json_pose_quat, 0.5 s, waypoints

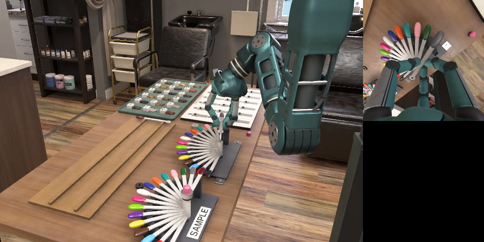R 245 -245 994, 11 -1 -99, -99 -3 -11, 8, tips 0 -16 151, 9 5 150, -10 6 150. Base. Camera 208 641 1401, 16 -90 -42, -98 -18 0
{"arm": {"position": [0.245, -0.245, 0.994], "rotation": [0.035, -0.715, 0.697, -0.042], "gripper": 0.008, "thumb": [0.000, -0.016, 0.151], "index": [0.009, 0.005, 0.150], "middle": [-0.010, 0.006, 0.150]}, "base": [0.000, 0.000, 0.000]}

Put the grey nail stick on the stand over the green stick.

{"arm": {"position": [0.245, -0.245, 0.987], "rotation": [0.029, -0.713, 0.699, -0.044], "gripper": 0.000, "thumb": [0.000, -0.007, 0.147], "index": [0.007, 0.000, 0.148], "middle": [-0.009, 0.001, 0.149]}}
